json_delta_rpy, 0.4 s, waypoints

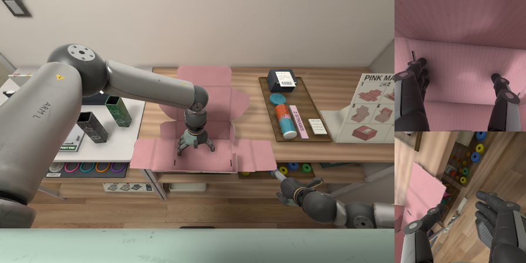R 343 -319 878, 54 0 -84, -72 -52 -46, 60, tips 0 -40 145, 23 38 146, 0 38 147, -23 38 147. L 495 4 878, 0 0 -100, -1 -100 0, 126, tips 0 73 145, 23 -72 146, 0 -72 146, -23 -72 146. Base. Head 0 56. Camera 122 -3 1564, 56 0 -83, 0 -100 0

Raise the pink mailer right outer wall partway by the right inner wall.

{"right": {"position": {"x": 3.6, "y": -1.1, "z": -17.4}, "rotation": {"roll": -1.5, "pitch": -3.7, "yaw": 1.8}, "thumb": {"thumb_x": 0.0, "thumb_y": -0.7, "thumb_z": -0.2}, "index": {"index_x": 0.0, "index_y": -0.3, "index_z": 0.0}, "middle": {"middle_x": 0.0, "middle_y": -0.5, "middle_z": 0.0}, "ring": {"ring_x": 0.0, "ring_y": -0.5, "ring_z": 0.0}}, "left": {"position": {"x": -1.1, "y": 2.0, "z": -9.4}, "rotation": {"roll": -0.5, "pitch": 0.2, "yaw": -0.4}, "grip": 0.98, "thumb": {"thumb_x": 0.0, "thumb_y": -2.2, "thumb_z": 1.0}, "index": {"index_x": 0.0, "index_y": 1.4, "index_z": 0.6}, "middle": {"middle_x": 0.0, "middle_y": 2.2, "middle_z": 0.3}, "ring": {"ring_x": 0.0, "ring_y": 2.1, "ring_z": 0.2}}, "base": {"forward": 0.1, "left": 0.0, "turn_left": 0.0}}
